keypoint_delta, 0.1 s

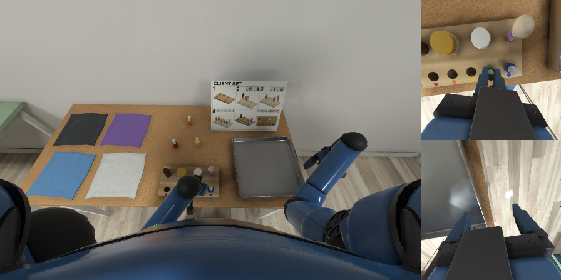R 512 710 295, 0 100 0, 100 0 0, 94. L -53 743 208, 9 96 27, 95 0 -31, 15. Base. Head 0 58. Camera 827, 0 85 53, 100 0 0

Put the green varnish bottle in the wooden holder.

R500500500 L500505500486500505514500496 B500500500 E500500
